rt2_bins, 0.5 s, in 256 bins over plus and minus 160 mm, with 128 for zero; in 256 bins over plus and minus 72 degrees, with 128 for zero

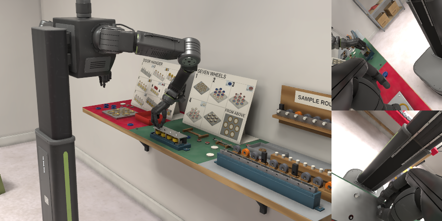R 346 -133 66, 0 -1 -100, -98 21 0, 3, tips 12 29 104, 21 44 105, 5 45 104, -8 34 51, -17 33 46. L 313 357 180, 0 0 -100, 14 99 0, 18, tips 13 -18 104, 13 -61 106, 6 -37 62, -8 -34 55, -18 -33 50. Base. Camera -704 -1614 640, 57 78 -27, 81 -59 1

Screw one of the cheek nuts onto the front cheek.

0 128 128 128 128 127 31 255 129 128 128 128 127 128 127 126 128 128 128 126 127 128 126 128 128 128 128 128 128 199 128 128 128 128 128 128 128 128 128 128 128 128 128 128 128 128 128 128
